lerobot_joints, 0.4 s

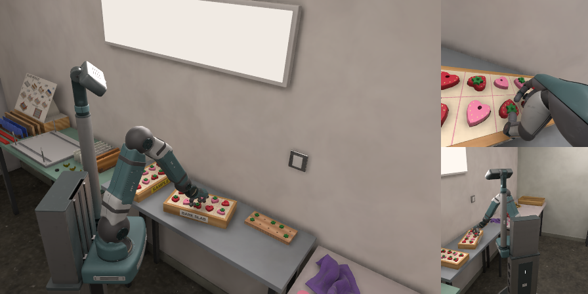R joints -47 17 132 -9 24, 366 371 69, -12 23 -97, 88 48 0, 14, tips 14 27 106, 18 66 108, 7 45 63. Torso joints 594. Camera 366 -966 1081, 6 89 -46, 100 -4 6
{"j1.pos": -47.2, "j2.pos": 17.2, "j3.pos": 131.9, "j4.pos": -8.7, "j5.pos": 23.8, "grip.pos": 14, "thumb_x.pos": 14.3, "thumb_y.pos": 26.8, "thumb_z.pos": 106.3, "index_x.pos": 18.1, "index_y.pos": 66.2, "index_z.pos": 108.0, "middle_x.pos": 6.7, "middle_y.pos": 44.9, "middle_z.pos": 63.3, "t1.pos": 594.1}

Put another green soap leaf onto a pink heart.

{"j1.pos": -41.7, "j2.pos": 15.9, "j3.pos": 126.0, "j4.pos": -2.4, "j5.pos": 27.2, "grip.pos": 14, "thumb_x.pos": 16.2, "thumb_y.pos": 27.6, "thumb_z.pos": 106.3, "index_x.pos": 17.1, "index_y.pos": 67.2, "index_z.pos": 108.0, "middle_x.pos": 6.7, "middle_y.pos": 44.2, "middle_z.pos": 73.2, "t1.pos": 594.2}
